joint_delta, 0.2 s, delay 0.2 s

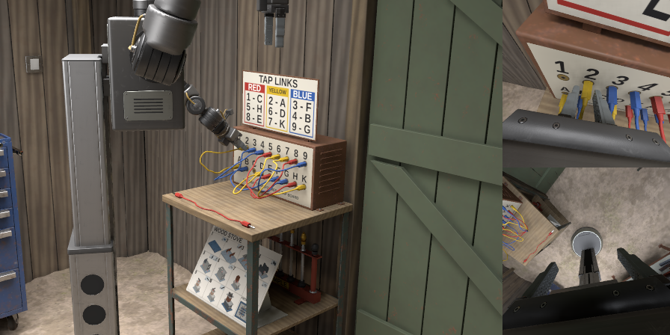R joints 161 9 -124 113 -40 57 -161, 378 -77 1444, 0 0 -100, 0 -100 0, 110. L joints 24 84 -77 94 10 -31 -73, 441 694 983, 67 38 -64, 49 -87 0, 26. Torso joints 929. Base. Camera 11 -1576 1510, 20 95 -26, 98 -20 2

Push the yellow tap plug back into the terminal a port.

R500500500500500500500500 L489560497553508503515500 B500500500
